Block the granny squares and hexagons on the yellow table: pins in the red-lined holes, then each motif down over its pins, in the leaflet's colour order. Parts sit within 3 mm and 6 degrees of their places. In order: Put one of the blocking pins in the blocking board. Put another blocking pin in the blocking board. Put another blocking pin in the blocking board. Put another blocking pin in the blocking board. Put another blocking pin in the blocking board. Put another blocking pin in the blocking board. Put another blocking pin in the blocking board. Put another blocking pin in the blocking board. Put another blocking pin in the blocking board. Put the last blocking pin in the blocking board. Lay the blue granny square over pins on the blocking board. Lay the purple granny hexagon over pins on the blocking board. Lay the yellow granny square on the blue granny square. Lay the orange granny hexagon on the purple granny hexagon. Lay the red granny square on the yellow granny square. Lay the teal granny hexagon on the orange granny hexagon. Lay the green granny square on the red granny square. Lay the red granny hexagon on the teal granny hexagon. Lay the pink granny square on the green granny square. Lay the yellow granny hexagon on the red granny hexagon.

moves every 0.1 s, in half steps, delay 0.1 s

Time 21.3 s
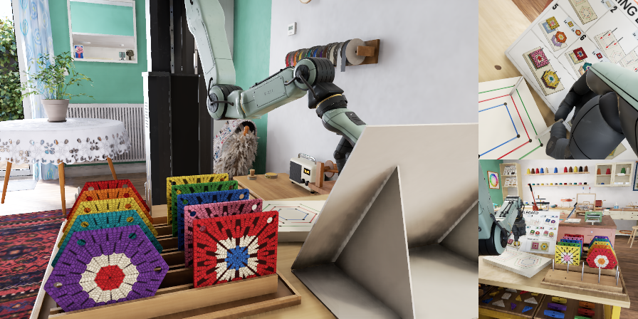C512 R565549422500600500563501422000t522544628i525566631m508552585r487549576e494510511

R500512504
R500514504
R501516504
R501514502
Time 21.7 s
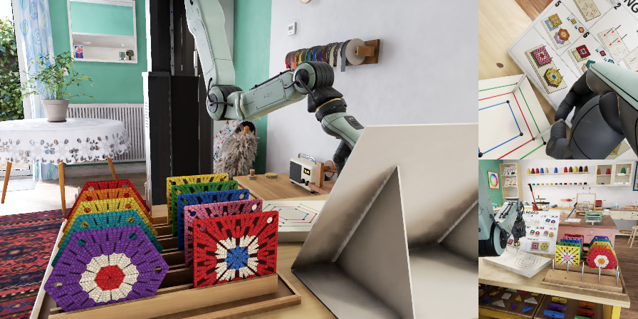C512 R565551423500600500563500422000t522544628i525566631m508552585r487549576e493511511

R501512497
R500508494
R500508494
R501508497
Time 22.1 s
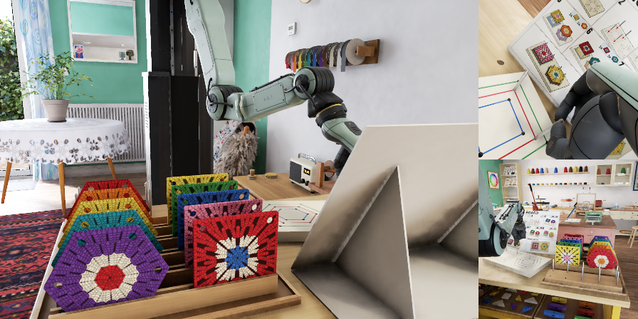C512 R566554422500600500563501422000t522544628i525566631m508552585r487549576e493511511

R500508500
R497510503
R495512504
R495512504
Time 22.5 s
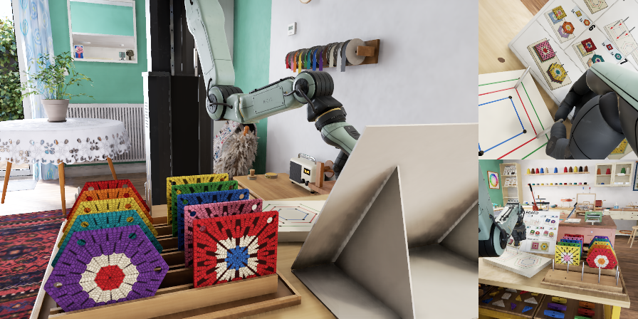C512 R565556422500600501563501422000t522544628i525566631m508552585r487549576e493511512

R495510504
R495506504
hold
hold
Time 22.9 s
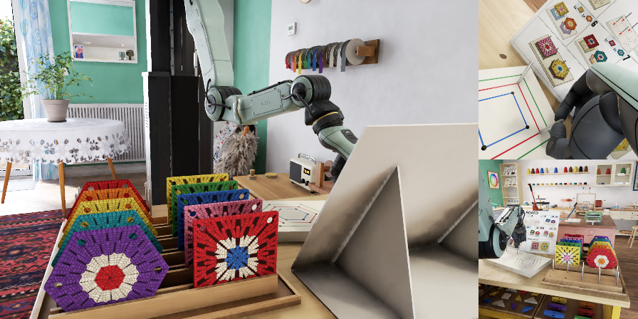C512 R564558423500600500563500422000t522544628i525566631m508552585r487549576e492511513

hold
Rt500501500i500499500
R502502499t500501500i500499500
Rt500499500i500501500
hold
Rt500498500i500502500
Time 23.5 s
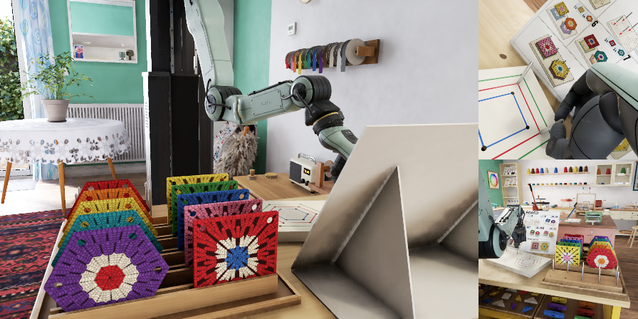C512 R565558423500600500563500422000t522543629i525566631m508552585r487549576e492511513

hold
Rt500495500i499505500
Rt500497500i499506500m500500502r500499502
Rm500500503r500499503
R498494501r500499503
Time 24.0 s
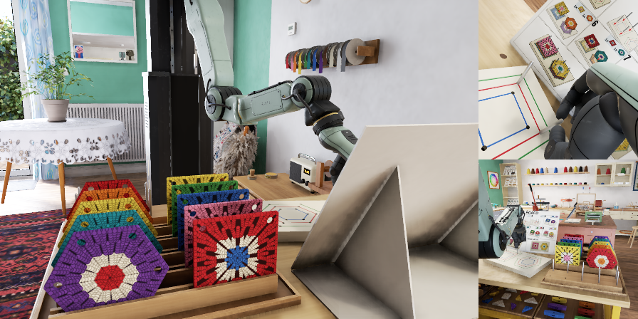C512 R565558423500600500563500422004t522539629i524572631m508552586r487549577e492511513

R498484501m500500503r500500502
R494472502500502500500
R487462505500504500500
R465468516500506500500
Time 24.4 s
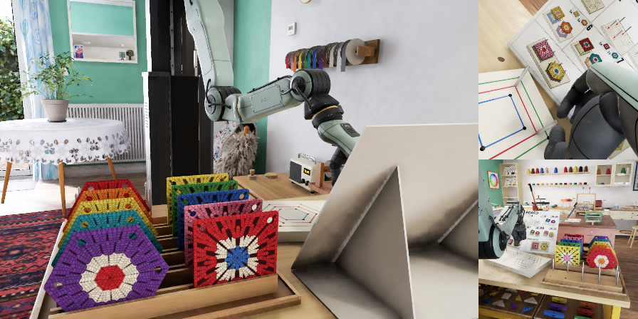C512 R563553424500600500562500421005t522539629i524574631m508552589r487548579e492511513

R441482525500512500500
R412492534500518500500
R388494542501522502500
R375494547501524502500
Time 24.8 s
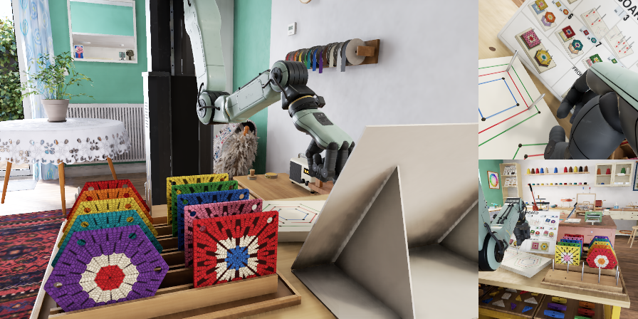C512 R548549430500600500553499415005t522539629i524574631m508552590r487549579e485515521

R367494546501526502500
R366494542501528502500
R368494535501528502500
R369494528503526501500
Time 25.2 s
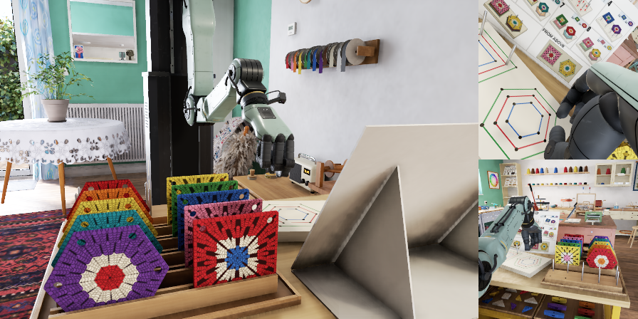C512 R522548438501600499537499407005t522539629i524574631m508552590r487549579e472518539

R371494523503526501500
R374494513501528504500
R377494505501528504500
R379494498501528504500
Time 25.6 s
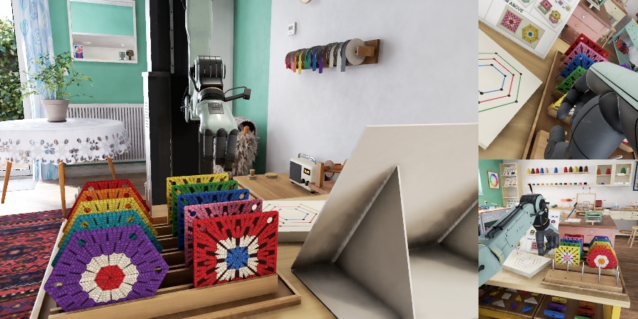C512 R491546443501600500515500401005t522539629i524574631m508552590r487549579e469518552

R381494493501528504500
R388494488499526503500
R393496484499526503500
R405502483501524504500
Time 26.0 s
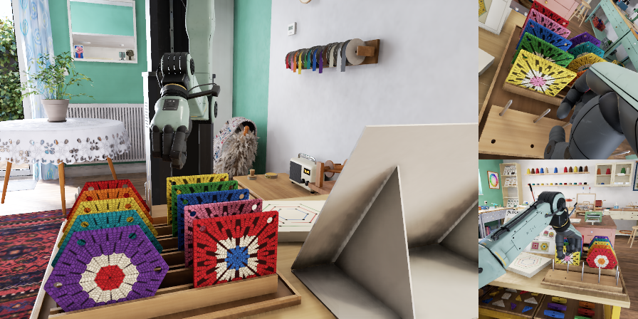C512 R465544442501600500495500400005t522539629i524574631m508552590r487549579e472518552

R425512484501520504500
R448516488499514503500
R467510493499508503500
R484506498
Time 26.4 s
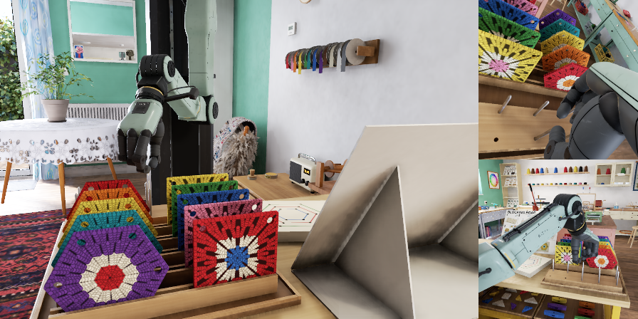C512 R450547439501600500482500402005t522539629i524574631m508552590r487549579e472518548

R495502498
hold
hold
hold
R500504500
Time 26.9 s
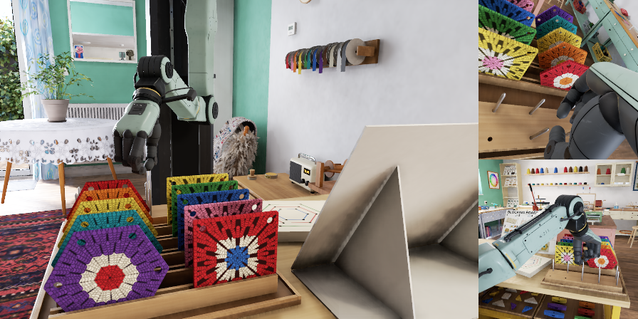C512 R449547438500600500481500402005t522539629i524574631m508552590r487549579e472518547

R500512500
R500524500
R500536500
R500538500
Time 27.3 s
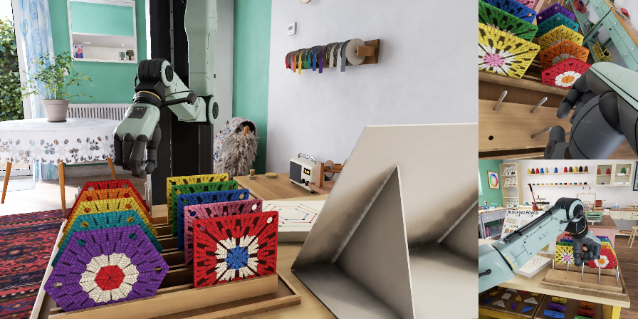C512 R449550438500600500481500402005t522539629i524574631m508552590r487549579e472518548

R501534502
R501522502
R500510500
hold
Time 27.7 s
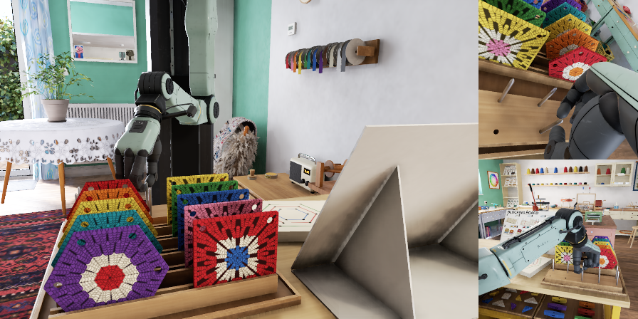C512 R449557439500600500481500402005t522539629i524574631m508552590r487549579e473518550

hold
R500500500t500502500i500497500
Rt501505500i501494500
Rt500505500
Ri501494499
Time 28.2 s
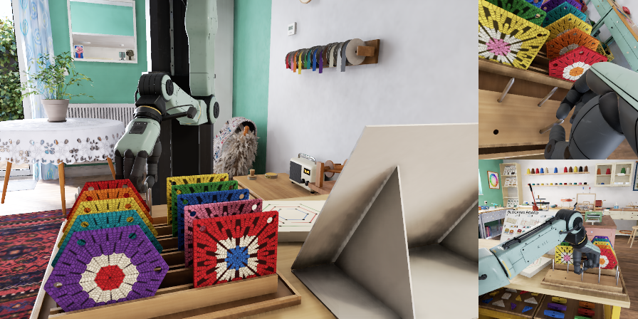C512 R449557438500600500481500402003t522540629i524572631m508552590r487549579e473518550

Rt500503500i501494499
Rt500499500i500498500
Rt500500499i500500499m500500499r500500499
Rm500500497r500500498
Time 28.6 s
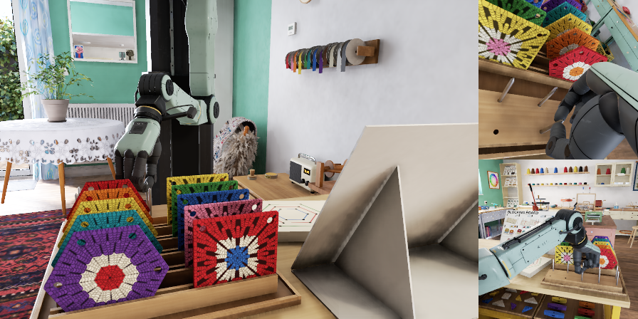C512 R449557438500600500481500402000t522544629i525566631m508552590r487549579e473518550

Rt500503499i500498499r500500497
Rm500500497
hold
Rr500500499
hold
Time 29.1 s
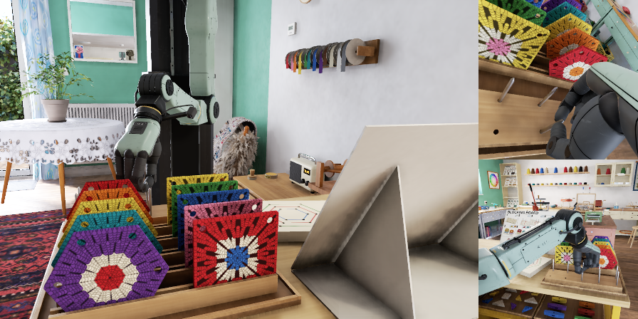C512 R449558438500600500481500402000t522544629i525566631m508552586r487549576e473518550

R500498500m500500499
R500488500
R500472500
R500446500
R503426501
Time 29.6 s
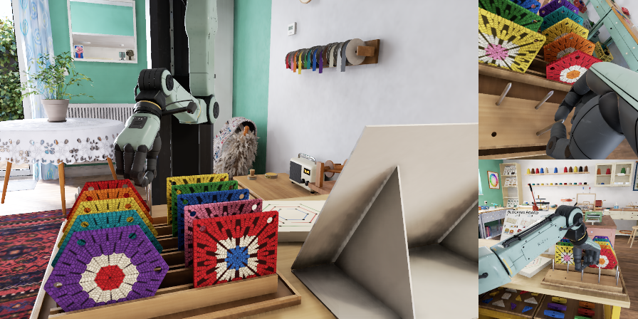C512 R449553439500600500481500402000t522544629i525566631m508552585r487549576e472518550

R512434504502498499500
R524454508502494499500
R545478517500488500500
R569496527500482500500
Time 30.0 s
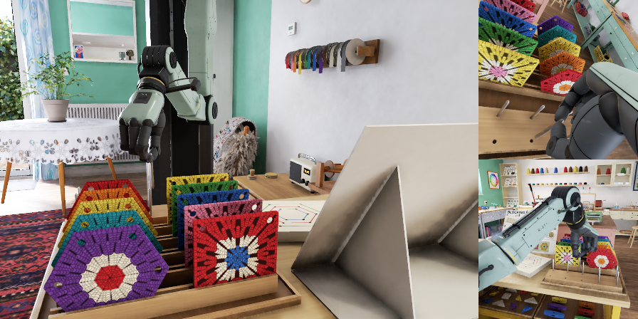C512 R453540440500600500484499401000t522544629i525566631m508552585r487549576e471518546

R590502533502478499500
R606504534502474499500
R615506535499472498500
R616504534499472498500
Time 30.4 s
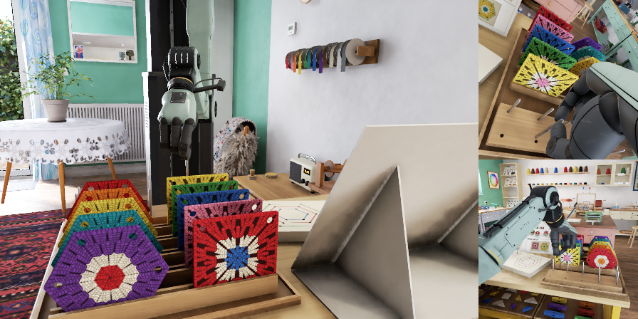C512 R474541447499600500502500400000t522544629i525566631m508552585r487549576e471518555

R615504530501472497500
R615504524501472497500
R619506520501472497500
R622506516501470497500
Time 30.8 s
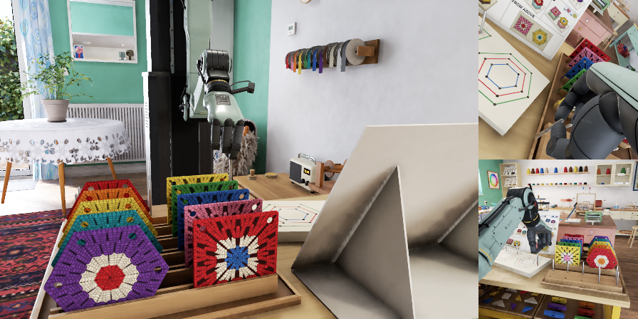C512 R500542453498600500523500403000t522544629i525566631m508552585r487549576e467517558

R627504510500470496500
R629504505500472496500
R631504500501472497500
R632504496501470497500
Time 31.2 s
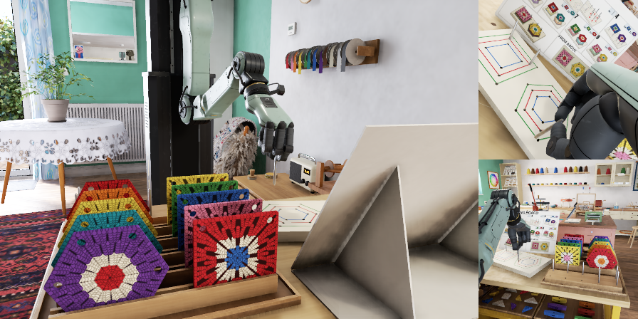C512 R525543456499600499541500409000t522544629i525566631m508552585r487549576e467518549

R634504490501470497500
R634504486501472497500
R635502482501472497500
R634502480500472496500
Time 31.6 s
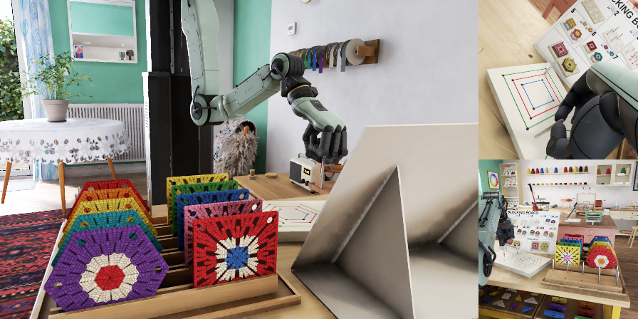C512 R558544454498600500562501422000t522544629i525566631m508552585r487549576e479518534

R625502479500474496500
R610502480500476496500
R581500483499482496500
R554502490499490498500
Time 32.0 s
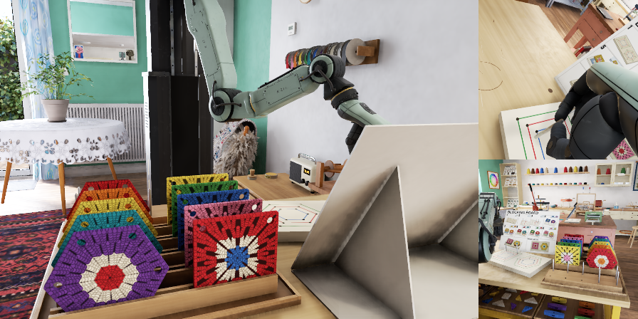C512 R581545450499600500575501434000t522544629i525566631m508552585r487549576e495513521

R528510493499494498500
R509516496
R501516497
R499510498
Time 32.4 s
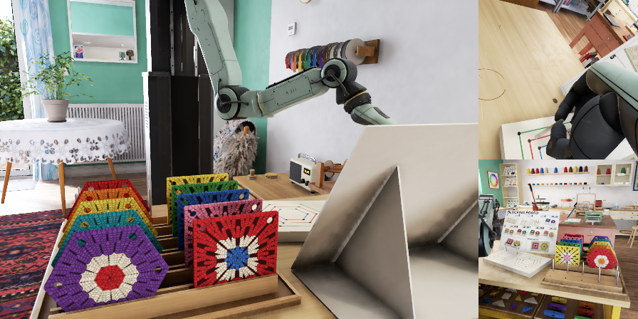C512 R589548449499600500579501438000t522544629i525566631m508552585r487549576e500511518

R502504499
R500502500
hold
hold
